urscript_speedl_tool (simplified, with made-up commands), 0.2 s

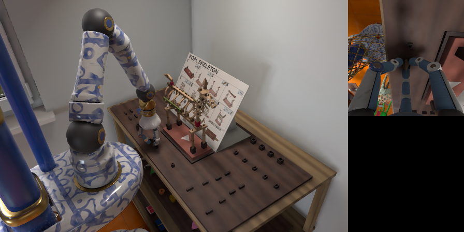R -143 789 948, 0 100 0, 100 0 8, 17, tips 0 -17 146, 14 8 147, -15 8 147. Base. Camera 833, -3 57 82, 100 6 0

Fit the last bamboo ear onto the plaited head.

speedl(in_tool([0.000, 0.000, 0.000, 0.00, 0.00, 0.00]), a=5)
rq_move(239)
set_thumb([0.000, 0.017, 0.000])
set_index([-0.014, -0.005, 0.001])
set_middle([0.019, -0.006, 0.001])
set_base([0.000, 0.000, 0.00])
